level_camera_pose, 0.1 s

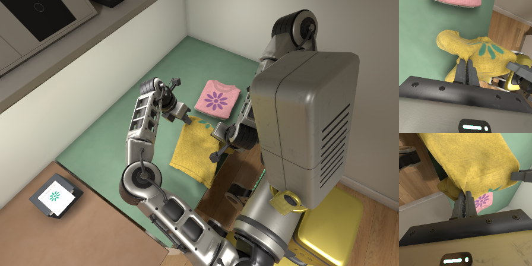R 66 643 356, -20 87 45, -83 -39 39, 4. L -59 643 436, 44 90 5, 74 -33 -59, 4. Base. Camera 1595, -2 86 51, 100 2 0
R516661339480587545417461539004 L485661359544590505574467441004 B500500500

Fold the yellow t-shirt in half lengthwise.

R518658342481587546416461539001 L487658362544590508574469441000
